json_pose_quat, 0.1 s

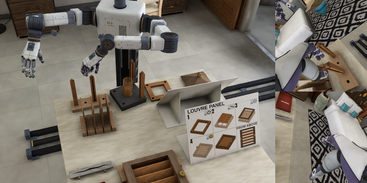R 668 -272 1132, 0 0 -100, 100 0 0, 96, tips 15 -12 123, 21 106 124, 4 106 125, -13 107 122, -28 104 102. L 505 -53 1013, 0 0 -100, -49 87 0, 39, tips 15 -20 124, 24 -74 126, 6 -74 125, -10 -40 66, -21 -39 59. Base. Camera 1735 462 2125, -71 -14 -69, -21 98 2
{"right": {"position": [0.668, -0.272, 1.132], "rotation": [0.000, -0.707, -0.707, 0.000], "gripper": 0.096, "thumb": [0.015, -0.012, 0.123], "index": [0.021, 0.106, 0.124], "middle": [0.004, 0.106, 0.125], "ring": [-0.013, 0.107, 0.122], "little": [-0.028, 0.104, 0.102]}, "left": {"position": [0.505, -0.053, 1.013], "rotation": [0.001, -0.253, 0.967, -0.001], "gripper": 0.039, "thumb": [0.015, -0.020, 0.124], "index": [0.024, -0.074, 0.126], "middle": [0.006, -0.074, 0.125], "ring": [-0.010, -0.040, 0.066], "little": [-0.021, -0.039, 0.059]}, "base": [0.000, 0.000, 0.000]}

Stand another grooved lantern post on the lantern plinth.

{"right": {"position": [0.668, -0.273, 1.132]}, "left": {"position": [0.505, -0.053, 1.011], "rotation": [0.000, -0.253, 0.967, -0.001], "gripper": 0.040, "index": [0.024, -0.073, 0.126], "middle": [0.006, -0.073, 0.125]}}
